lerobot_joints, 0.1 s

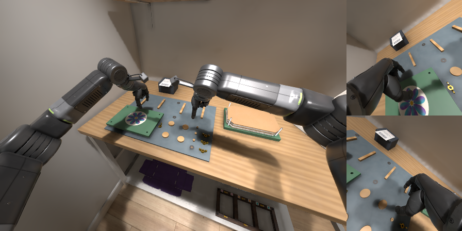R joints 110 30 -88 96 62 -87 83, 603 -98 101, 3 7 -100, 96 -26 1, 39, tips 15 9 125, 15 84 126, 6 43 74, -10 40 66, -21 39 59. L joints 91 31 -58 78 62 -79 26, 671 150 100, -1 -7 -100, -97 26 -1, 39, tips 15 -10 124, 15 -84 125, 6 -44 75, -10 -40 66, -21 -39 60. Torso joints 166. Base. Head 0 30. Camera 181 0 434, 76 0 -65, 0 -100 0
{"right_j1.pos": 109.7, "right_j2.pos": 29.5, "right_j3.pos": -87.6, "right_j4.pos": 96.1, "right_j5.pos": 61.7, "right_j6.pos": -86.8, "right_j7.pos": 82.9, "right_grip.pos": 41, "right_thumb_x.pos": 15.0, "right_thumb_y.pos": 9.5, "right_thumb_z.pos": 124.7, "right_index_x.pos": 15.2, "right_index_y.pos": 83.7, "right_index_z.pos": 125.5, "right_middle_x.pos": 6.1, "right_middle_y.pos": 43.4, "right_middle_z.pos": 74.3, "right_ring_x.pos": -9.6, "right_ring_y.pos": 40.3, "right_ring_z.pos": 65.8, "right_little_x.pos": -21.4, "right_little_y.pos": 38.9, "right_little_z.pos": 59.4, "left_j1.pos": 91.1, "left_j2.pos": 30.7, "left_j3.pos": -58.2, "left_j4.pos": 77.9, "left_j5.pos": 61.8, "left_j6.pos": -78.6, "left_j7.pos": 26.5, "left_grip.pos": 41, "left_thumb_x.pos": 15.3, "left_thumb_y.pos": -9.6, "left_thumb_z.pos": 123.8, "left_index_x.pos": 14.9, "left_index_y.pos": -83.9, "left_index_z.pos": 125.2, "left_middle_x.pos": 6.1, "left_middle_y.pos": -43.6, "left_middle_z.pos": 74.8, "left_ring_x.pos": -9.9, "left_ring_y.pos": -40.2, "left_ring_z.pos": 66.4, "left_little_x.pos": -20.8, "left_little_y.pos": -38.9, "left_little_z.pos": 59.6, "t1.pos": 166.3, "forward.pos": 0.0, "left.pos": 0.0, "turn_left.pos": 0.0, "pan.pos": 0.1, "tilt.pos": 29.6}

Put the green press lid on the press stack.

{"right_j1.pos": 109.9, "right_j2.pos": 20.4, "right_j3.pos": -87.8, "right_j4.pos": 92.2, "right_j5.pos": 61.2, "right_j6.pos": -90.0, "right_j7.pos": 88.8, "right_grip.pos": 41, "right_thumb_x.pos": 15.2, "right_thumb_y.pos": 8.8, "right_thumb_z.pos": 124.7, "right_index_x.pos": 15.3, "right_index_y.pos": 83.9, "right_index_z.pos": 125.6, "right_middle_x.pos": 6.1, "right_middle_y.pos": 43.4, "right_middle_z.pos": 74.6, "right_ring_x.pos": -9.7, "right_ring_y.pos": 40.7, "right_ring_z.pos": 65.0, "right_little_x.pos": -20.9, "right_little_y.pos": 39.0, "right_little_z.pos": 59.0, "left_j1.pos": 90.1, "left_j2.pos": 36.6, "left_j3.pos": -56.1, "left_j4.pos": 76.5, "left_j5.pos": 66.5, "left_j6.pos": -77.3, "left_j7.pos": 17.8, "left_grip.pos": 41, "left_thumb_x.pos": 15.4, "left_thumb_y.pos": -9.5, "left_thumb_z.pos": 123.8, "left_index_x.pos": 14.9, "left_index_y.pos": -83.3, "left_index_z.pos": 125.2, "left_middle_x.pos": 6.1, "left_middle_y.pos": -43.6, "left_middle_z.pos": 75.0, "left_ring_x.pos": -10.0, "left_ring_y.pos": -40.0, "left_ring_z.pos": 66.1, "left_little_x.pos": -21.0, "left_little_y.pos": -39.0, "left_little_z.pos": 59.0, "t1.pos": 167.0, "forward.pos": 0.0, "left.pos": 0.0, "turn_left.pos": 0.0, "pan.pos": 0.1, "tilt.pos": 29.6}
